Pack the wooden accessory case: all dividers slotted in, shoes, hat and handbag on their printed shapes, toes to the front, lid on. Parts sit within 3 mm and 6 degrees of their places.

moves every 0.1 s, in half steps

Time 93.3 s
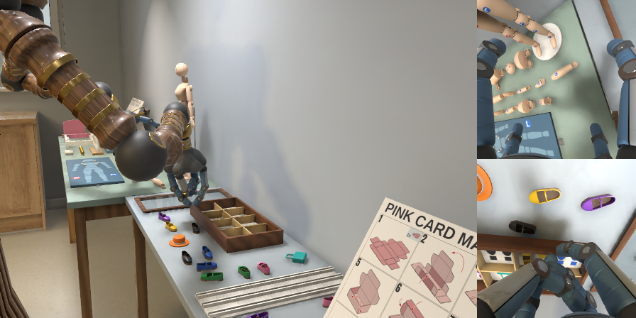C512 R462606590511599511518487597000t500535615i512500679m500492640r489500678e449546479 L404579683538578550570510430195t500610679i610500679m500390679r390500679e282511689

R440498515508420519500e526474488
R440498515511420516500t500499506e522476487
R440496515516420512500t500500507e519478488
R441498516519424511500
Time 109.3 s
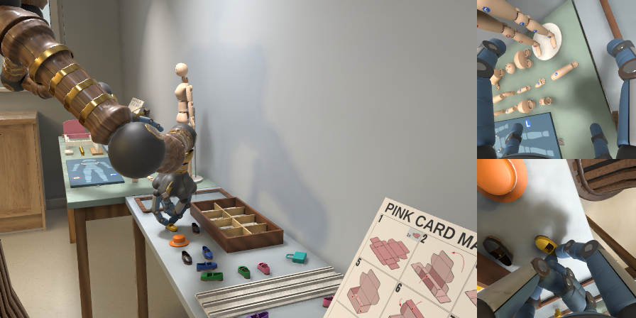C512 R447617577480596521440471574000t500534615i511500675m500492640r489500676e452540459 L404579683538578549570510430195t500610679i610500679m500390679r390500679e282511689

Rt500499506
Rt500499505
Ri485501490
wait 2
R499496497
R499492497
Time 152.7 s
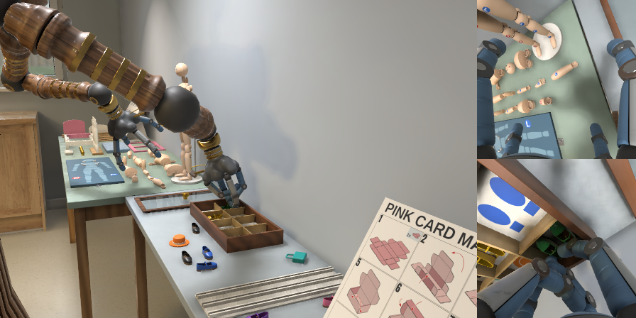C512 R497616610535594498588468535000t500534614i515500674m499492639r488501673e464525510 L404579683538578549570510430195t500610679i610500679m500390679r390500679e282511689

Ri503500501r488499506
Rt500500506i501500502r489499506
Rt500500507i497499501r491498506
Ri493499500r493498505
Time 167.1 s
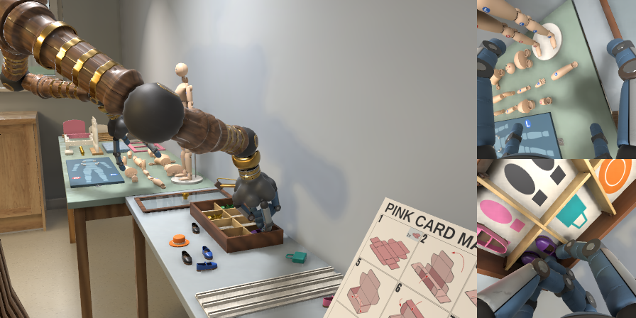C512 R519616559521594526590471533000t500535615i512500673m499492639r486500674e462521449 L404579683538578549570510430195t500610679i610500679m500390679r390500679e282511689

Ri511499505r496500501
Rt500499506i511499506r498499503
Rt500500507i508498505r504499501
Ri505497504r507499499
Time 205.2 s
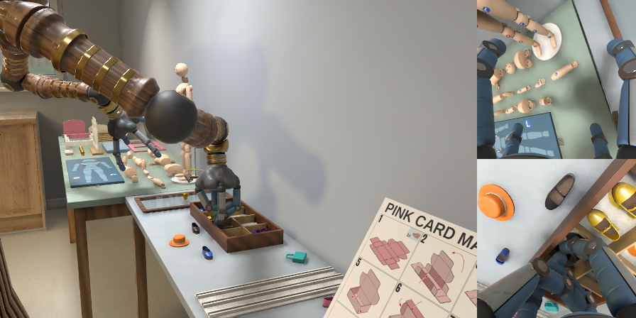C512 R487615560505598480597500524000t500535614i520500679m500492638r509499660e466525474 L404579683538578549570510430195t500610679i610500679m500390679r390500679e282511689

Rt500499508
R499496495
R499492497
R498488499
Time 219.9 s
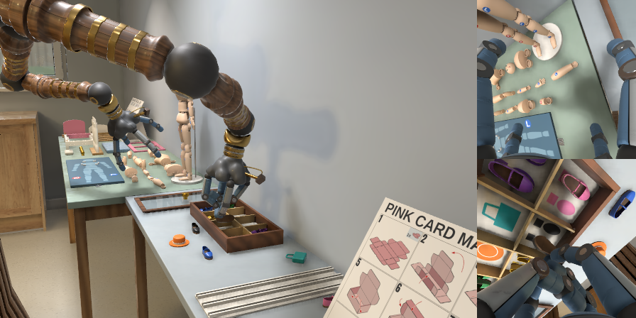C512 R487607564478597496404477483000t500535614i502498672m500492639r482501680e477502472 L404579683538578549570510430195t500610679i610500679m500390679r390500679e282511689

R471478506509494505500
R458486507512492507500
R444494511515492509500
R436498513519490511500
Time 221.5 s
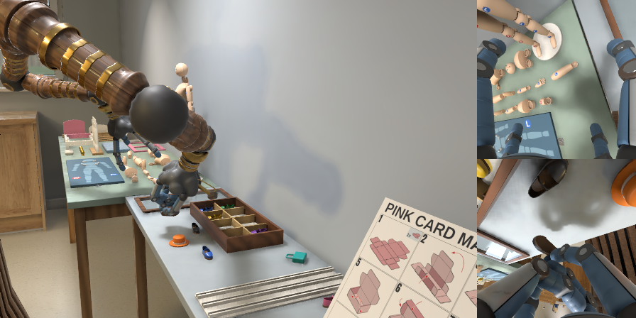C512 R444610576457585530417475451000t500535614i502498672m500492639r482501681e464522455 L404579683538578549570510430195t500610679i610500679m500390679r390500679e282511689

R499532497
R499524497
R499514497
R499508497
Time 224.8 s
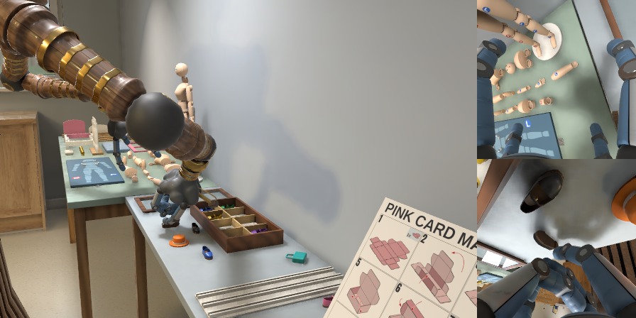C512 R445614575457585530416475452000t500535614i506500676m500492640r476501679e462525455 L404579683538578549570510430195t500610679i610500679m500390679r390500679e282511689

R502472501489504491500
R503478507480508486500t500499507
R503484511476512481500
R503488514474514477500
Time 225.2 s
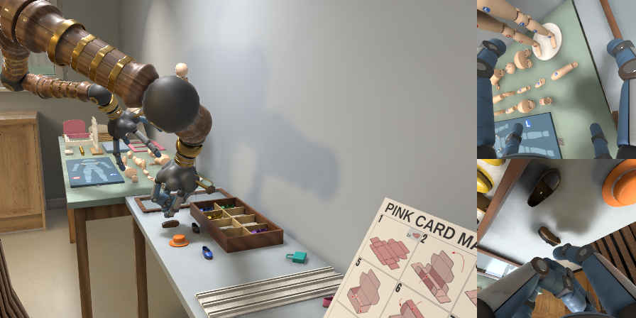C512 R446611577470593519410478462000t500535614i506500676m500492639r476501679e468518462 L404579683538578550570510430195t500610679i610500679m500390679r390500679e282511689

R506490513474514477500
R504488512474514477500
R505490510474514477500t500499506
R502492508481510481500
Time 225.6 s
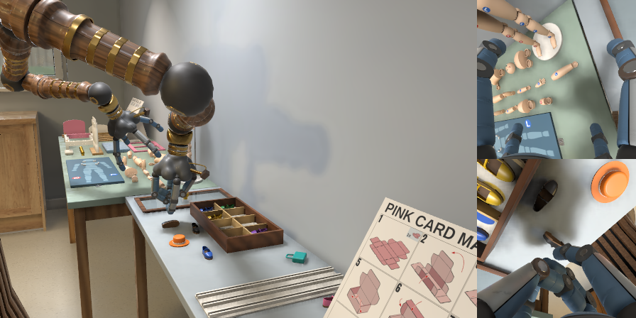C512 R448609580487599502404488475000t500534614i506500676m500492640r476501679e474511477 L404579683538578550571510430195t500610679i610500679m500390679r390500679e282511689

R501494505488508486500
R500496500492504493500t500500506
Rt500500507
hold
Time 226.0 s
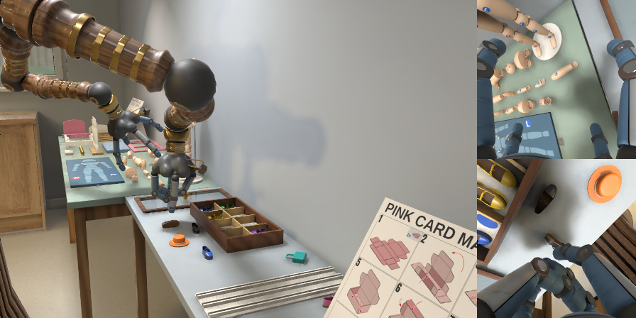C512 R449608580491600498403491478000t500535614i506500676m500492639r476501679e475510483 L404579683538578550570510430195t500610679i610500679m500390679r390500679e282511689

hold
R498500499
hold
Rt500499506
R497500498
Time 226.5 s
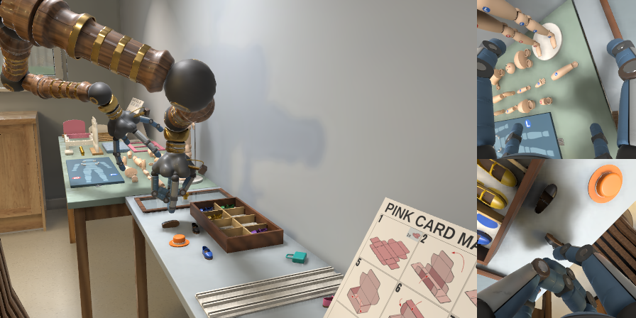C512 R449608580491600498403491478000t500535615i506500676m500492640r476501679e475510483 L404579683538578549570510430195t500610679i610500679m500390679r390500679e282511689

hold
hold
Rt500500507
hold
Ri488500491r505499499
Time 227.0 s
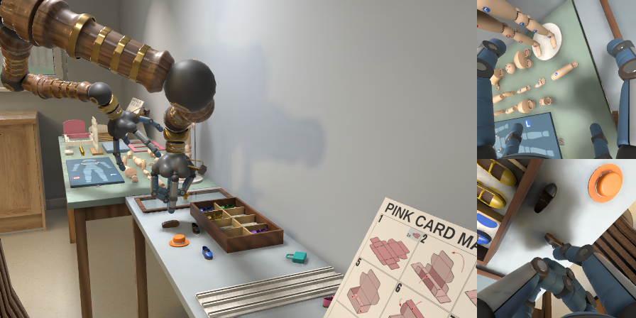C512 R448609580491600498403491478000t500535614i505500676m500492639r476501679e475510483 L404579683538578549570510430195t500610679i610500679m500390679r390500679e282511689

Ri485500489
Ri485500489
Rt500499506i486500488r501500500
Rt500499505i487500488r501500500
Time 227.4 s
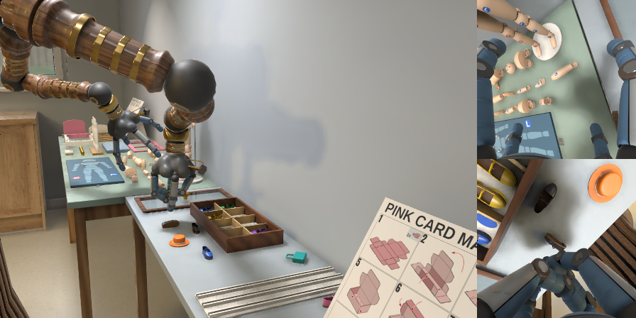C512 R448609580491600498403491478000t500535615i491500665m500492640r479500679e475510483 L404579683538578549570510430195t500610679i610500679m500390679r390500679e282511689

Ri488500488
Rt500499506i489500488
Rt500499507
Rt500500508i489501489
Ri489501488
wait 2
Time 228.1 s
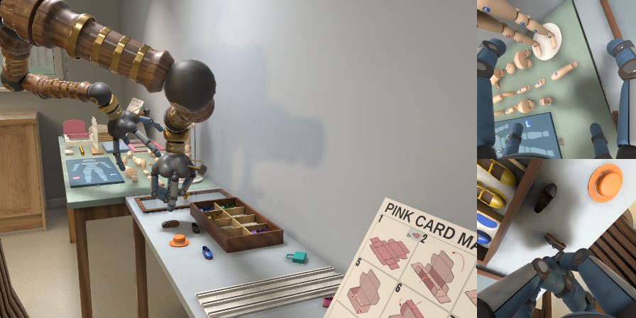C512 R448609580491600498403491478000t500535614i489499662m499492639r479500680e475510483 L404579683538578549570510430195t500610679i610500679m500390679r390500679e282511689

Rt500499506m501493489
hold
R499498497
Rt500499507
Rt500499508
Ri489501488
hold
R499498497501500498500i489501488
R500498493502494492500
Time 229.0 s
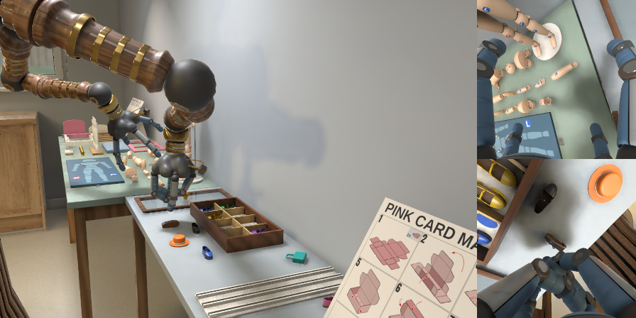C512 R449608580491600498403491478000t500535614i488499661m499493638r479500679e475510483 L404579683538578549570510430195t500610679i610500679m500390679r390500679e282511689

R502502489504486486500t500499507m501493490
R502512489504488489500
R500520493502494492500e501498503
R499524495
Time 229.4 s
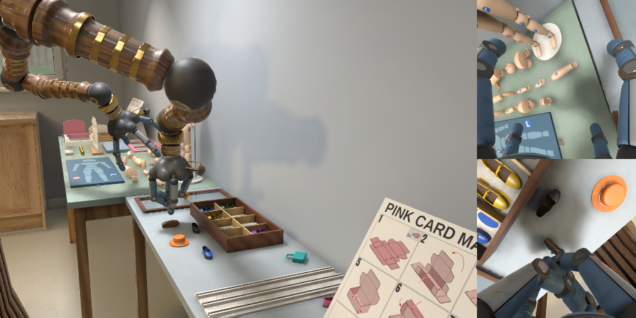C512 R449611578499600500405499470000t500535614i488499661m499492638r479500679e476509483 L404579683538578550570510430195t500610679i610500679m500390679r390500679e282511689

R499524497t500499508
R499520497
R498512499
R498506499
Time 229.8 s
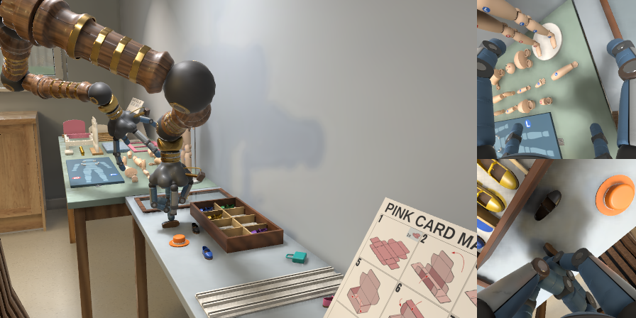C512 R449616578500600500405500470000t500536614i488499661m499492638r479500679e475511484 L404579683538578549570510430195t500610679i610500679m500390679r390500679e282511689

R499502497i488501488
R500500493t500499507
R502498489
R505498484i488501488
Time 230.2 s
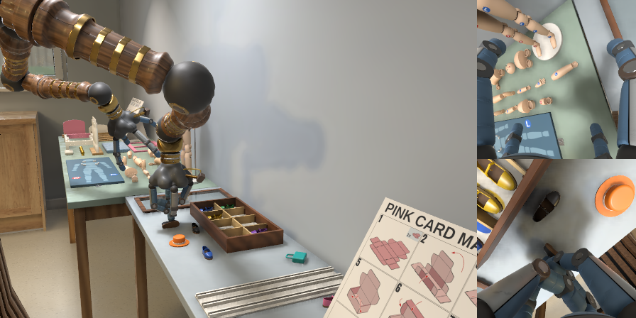C512 R449616578500600500405500470000t500536614i489499661m499493638r479500679e475511483 L404579683538578549570510430195t500610679i610500679m500390679r390500679e282511689

R504498481
R502500480t500499508
R503500483
R503498488
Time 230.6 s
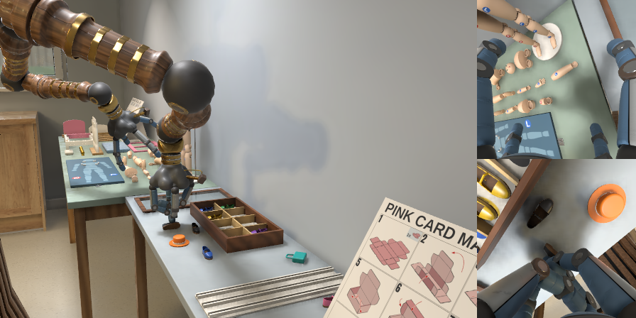C512 R451616574500600500405500470000t500536614i488499661m499493638r479500679e475510479 L404579683538578549570510430195t500610679i610500679m500390679r390500679e282511689

R500496493
R499492497
R498486499t500499507
R498482499t500498506
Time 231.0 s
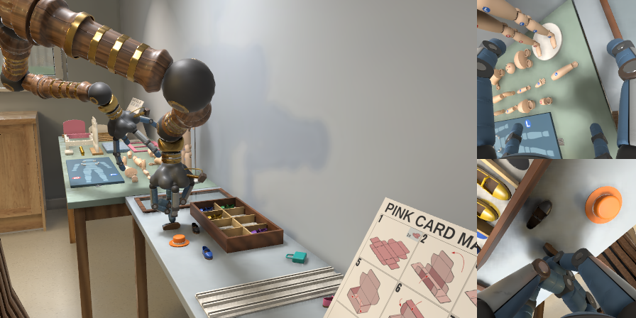C512 R451614574500600500405500470000t500536614i488499661m499493639r479500679e475509478 L404579683538578549570510430195t500610679i610500679m500390679r390500679e282511689

R498482499
R498488499t500499507
Rt500499508m501493490
R499498497
hold
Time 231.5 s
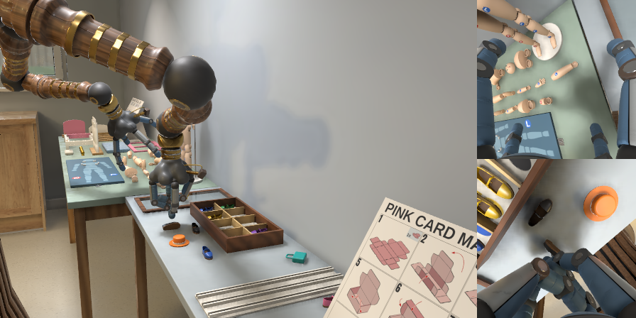C512 R451612574500600500405500470000t500535614i488499661m499492638r479500679e476508478 L404579683538578549570510430195t500610679i610500679m500390679r390500679e282511689

R500498500498498499500i489501488
R498498503491494495500
R496498507483492490500t500499507
R494496510476488486500
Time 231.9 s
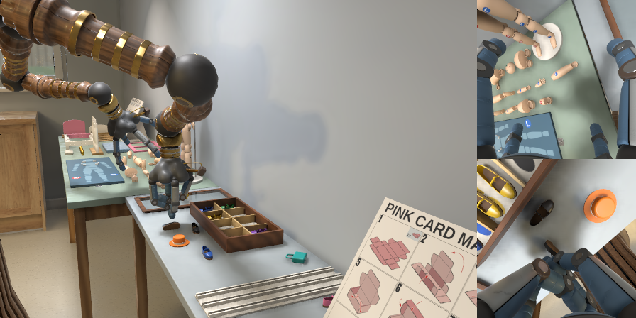C512 R451612574503600495405501467000t500535614i488499661m499492639r479500679e476507485 L404579683538578550571510430195t500610679i610500679m500390679r390500679e282511689

R494496513471486482500
R494496513468486483500
R494496513467486485500t500499508
R493498512467484485500
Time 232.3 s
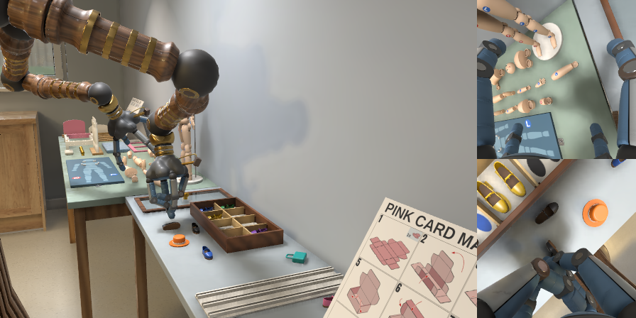C512 R450611577516595474410503457000t500535614i488499661m499492638r479500679e475504509 L404579683538578550571510430195t500610679i610500679m500390679r390500679e282511689

R494498510467486485500
R495500509471488487500
R496504507477490491500e470502573
R497512501487496494500t500499507e481504540
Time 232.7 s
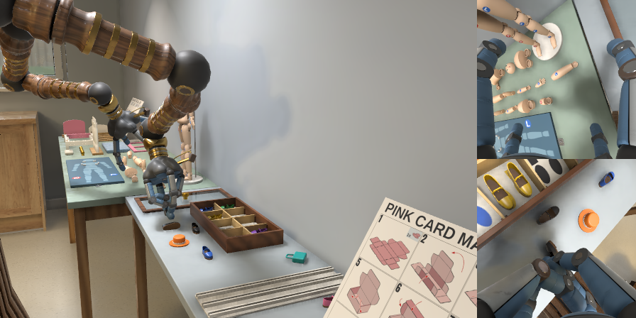C512 R450611579529584454415500447000t500535614i488499661m499492638r479500679e469504528 L404579683538578549571510430195t500610679i610500679m500390679r390500679e282511689

R500514496e491506515
R501512491500500500500
R501506491
R501502491t500499508
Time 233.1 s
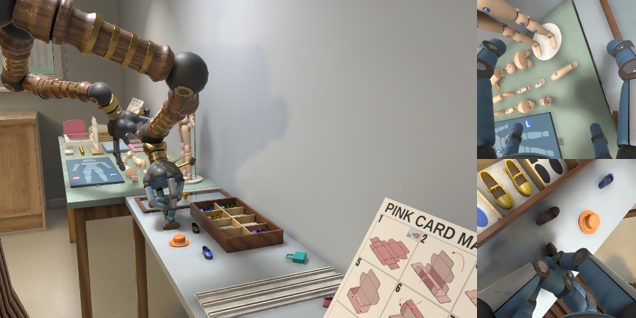C512 R450614578530583452415500447000t500535614i488499661m499492638r479500679e468505529 L404579683538578549570510430195t500610679i610500679m500390679r390500679e282511689

R501498491
R501496491
R502494492
R502494492i489501488
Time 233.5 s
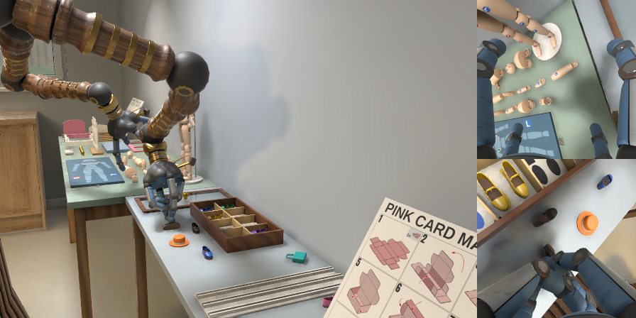C512 R451613576530583452415500447000t500535614i488499661m499492638r479500679e469504528 L404579683538578549570510430195t500610679i610500679m500390679r390500679e282511689

R501494491t500499507
R500496488
R503496488
R504498486
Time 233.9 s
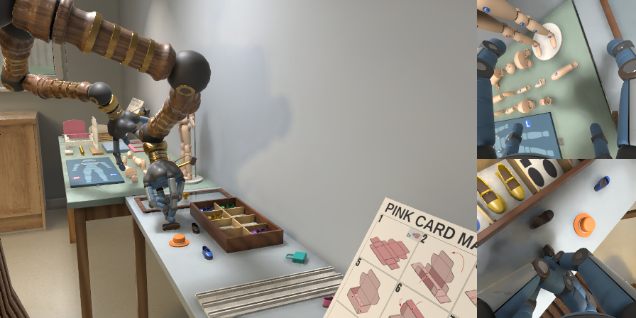C512 R451613574530583452415500447000t500535614i488499661m499492638r479500679e470504526 L404579683538578549570510430195t500610679i610500679m500390679r390500679e282511689

R504500486t500499508
R502500485
R501496487
R502490489
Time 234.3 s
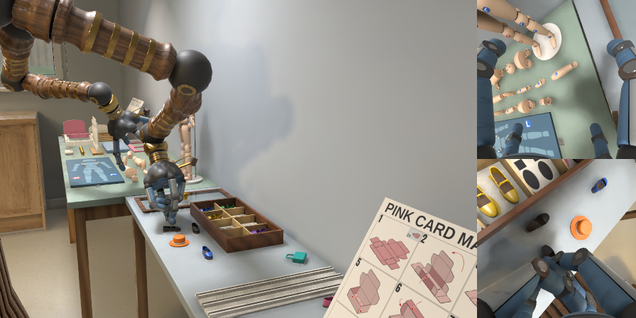C512 R452613572530583452415500447000t500536614i488499661m499492638r479500679e471503523 L404579683538578549570510430195t500610679i610500679m500390679r390500679e282511689

R501482494
R500476496t500499507
R499474497
hold
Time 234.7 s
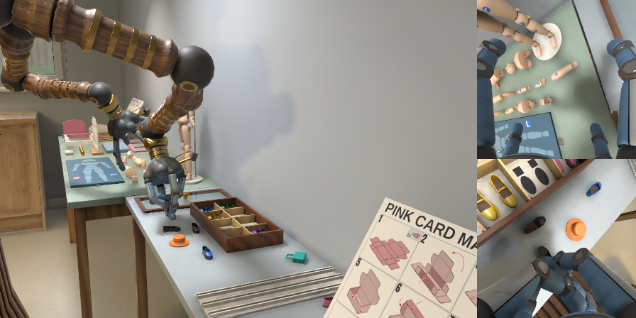C512 R452608571530583453415500447000t500536614i488499661m499492638r479500679e472501522 L404579683538578549570510430195t500610679i610500679m500390679r390500679e282511689

R499494497
Rt500499508
hold
hold
R497498498503502502500
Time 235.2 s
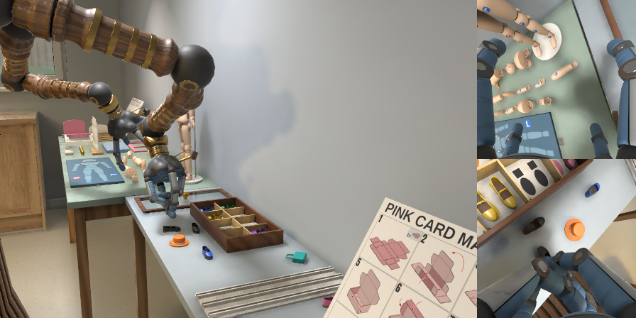C512 R452608571529583453415500447000t500536614i488499661m499492638r479500679e472501522 L404579683538578549570510430195t500610679i610500679m500390679r390500679e282511689

R497498498508504507500
R498496496512506512500t500499507
R498494496516510516500
R498494496519514523500
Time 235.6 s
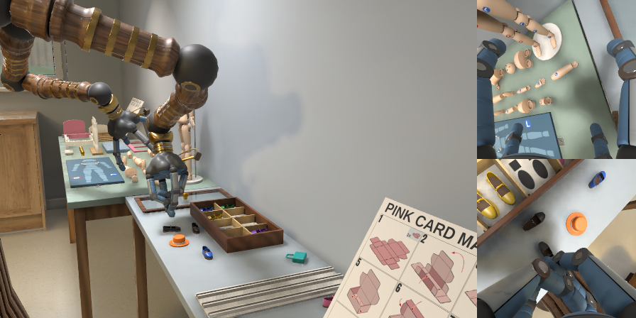C512 R451607571518590460412496452000t500536614i488499661m499492638r479500679e475501514 L404579683538578549570510430195t500610679i610500679m500390679r390500679e282511689

R498494496521516527500e516504423
R498494496521516527500t500499508
R498494496521516527500
R496494495520516529500
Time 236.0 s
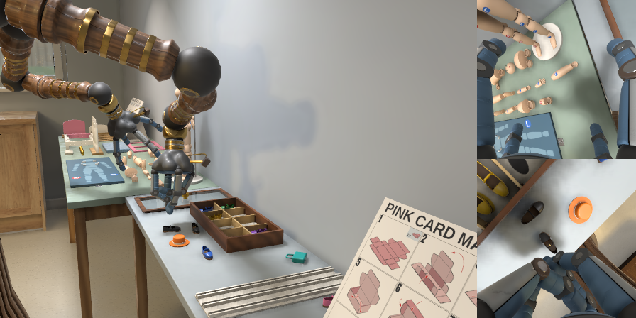C512 R450606572494596474409484462000t500536614i488499661m499492638r479500679e477503497 L404579683538578549570510430195t500610679i610500679m500390679r390500679e282511689

R497494493520516529500
R496498495518516527500i488501487
R496502495515516525500t500499507
R493506496513512522500
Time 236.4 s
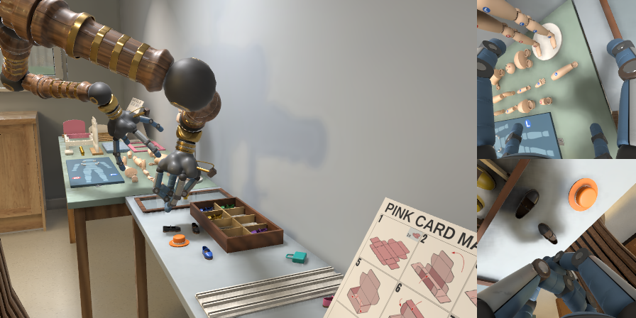C512 R449606571473595488409470470000t500536614i488499661m499493638r479500679e475509481 L404579683538578549570510430195t500610679i610500679m500390679r390500679e282511689

R493510496509508517500
R493512496505506510500
R496510495t500499508
hold
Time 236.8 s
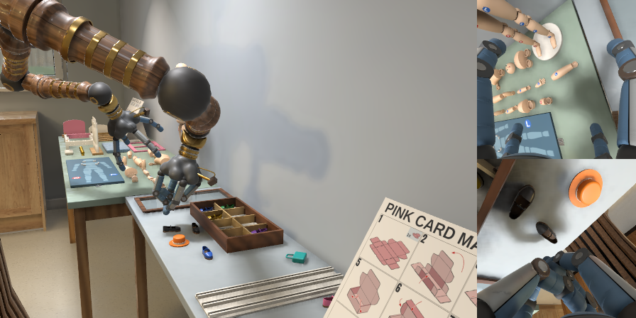C512 R447608571466594492411466471000t500536614i488499661m499492638r479500679e473514476 L404579683538578549570510430195t500610679i610500679m500390679r390500679e282511689

R498500499
hold
hold
Rt500498507i511501510
Ri514501511
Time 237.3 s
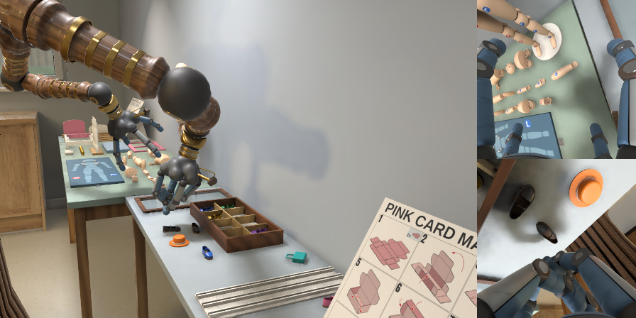C512 R447608571466594492411466472000t500535614i490499662m499493639r479500679e473514477 L404579683538578549570510430195t500610679i610500679m500390679r390500679e282511689

hold
Ri512501507
Rt500499507i512500506
Rt500499508i512500505
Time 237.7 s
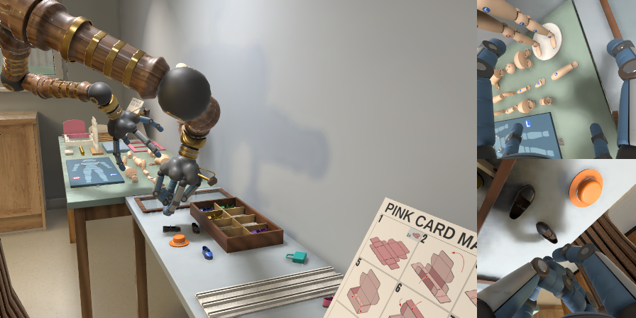C512 R447608571467594492411466471000t500535614i506500674m499492639r480500679e473514477 L404579683538578549570510430195t500610679i610500679m500390679r390500679e282511689

Ri511500505m501493489
Ri510500504
hold
Rt500499506i504500501
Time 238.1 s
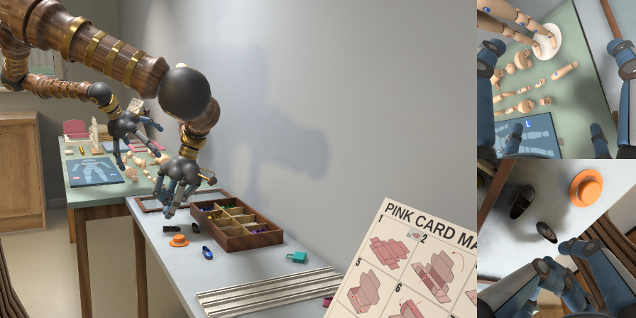C512 R447608571467594492410466471000t500535615i518500679m499492640r480500679e473514477 L404579683538578549570510430195t500610679i610500679m500390679r390500679e282511689

hold
hold
R500508496500504500500
R502518497500508500500t500499507e497506501
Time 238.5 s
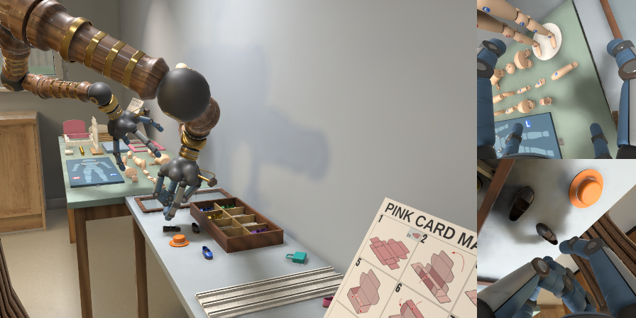C512 R448609571466594492410466473000t500535614i520500679m499492639r480500679e473514476 L404579683538578549570510430195t500610679i610500679m500390679r390500679e282511689

R505526496500510500500t500500508
R505528496500510500500
R499526497501508498500
R495520497
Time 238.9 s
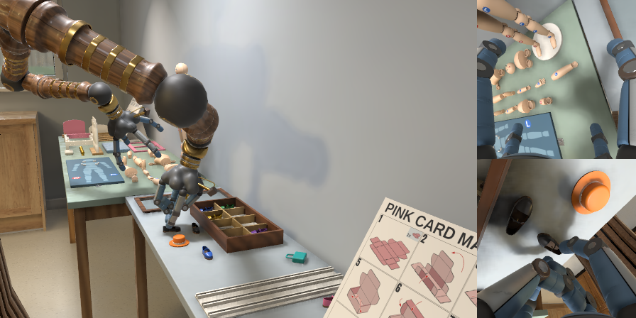C512 R448616571466594495408466479000t500535615i520500679m499493640r480500679e471517476 L404579683538578549570510430195t500610679i610500679m500390679r390500679e282511689

R493514496t500499506
R495508497
R497504498
hold
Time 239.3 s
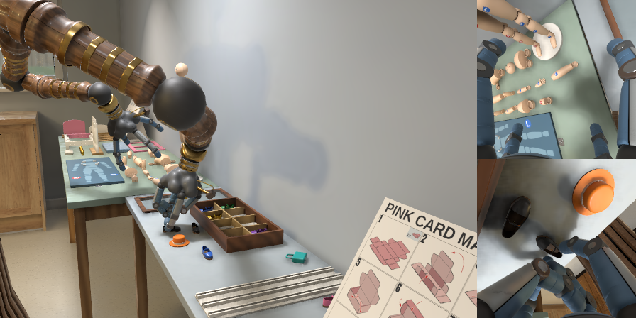C512 R447618571466594495408466479000t500535614i520500679m499493640r480500679e470518476 L404579683538578549570510430195t500610679i610500679m500390679r390500679e282511689

Rt500499507
hold
Ri493500499r507500499
Ri484500491r516500491
Ri484500491r516500491
Rt500499506i485500490r515500490
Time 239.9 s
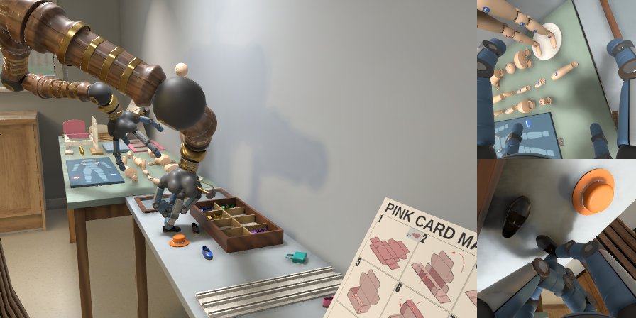C512 R447618571466594495408466479000t500535615i511500675m499493640r488500675e470518476 L404579683538578549570510430195t500610679i610500679m500390679r390500679e282511689

Ri485500490r515500490
hold
hold
Rt500499507
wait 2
R499496497
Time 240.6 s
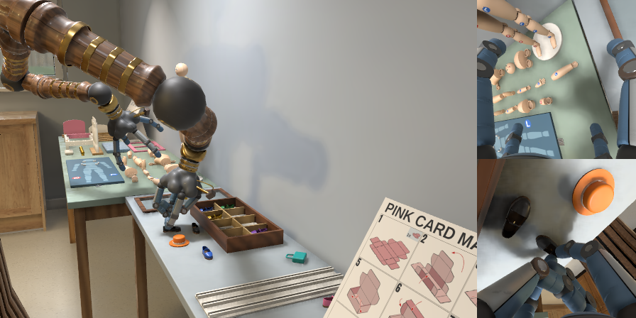C512 R447618571466594495408466479000t500535614i511500675m499492639r488500675e470518476 L404579683538578549570510430195t500610679i610500679m500390679r390500679e282511689

R499492497
R501482498
R503472499
R504458498500502500500
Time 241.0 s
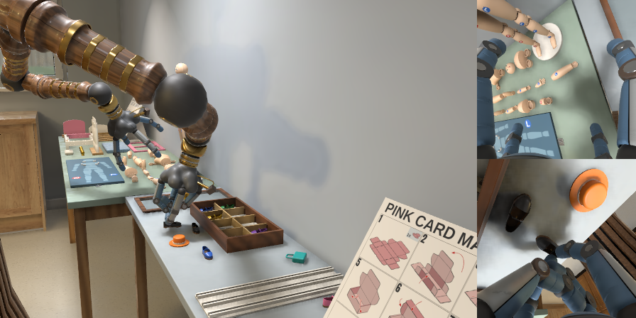C512 R448613571467594495408466479000t500535615i511500675m499492640r488500675e471517475 L404579683538578549570510430195t500610679i610500679m500390679r390500679e282511689

R507448497498508499500e514472497
R511450497494520494500
R518458497489532491500
R526472495485548486500
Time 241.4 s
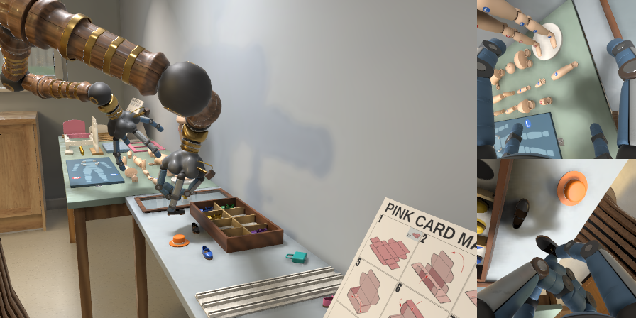C512 R452603571471596495404471500000t500535614i511500675m499492639r488500675e474511473 L404579683538578549570510430195t500610679i610500679m500390679r390500679e282511689

R532486494482562480500
R535494493483570478500e502492497
R537498492486574477500e500496496
R537500492488574477500e499504495
